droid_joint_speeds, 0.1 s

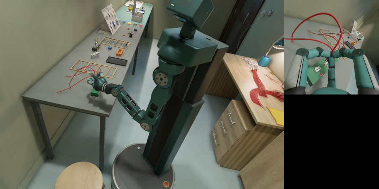R joints 69 -3 122 16 -40 82, 207 -482 929, -16 -97 -20, -99 16 3, 4, tips 0 -13 136, 8 5 136, -7 4 136. Torso joints 588. Base. Camera 619 427 1620, -54 -56 -62, -79 58 16

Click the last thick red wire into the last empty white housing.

[-0.08, -0.20, -0.50, 0.42, 1.04, -0.74, 1.00, 0.000, 0.000, 0.000, 0.000, 0.000, 0.000, 0.000, 0.000, 0.000, 0.000, 0.000, 0.000, 0.00]
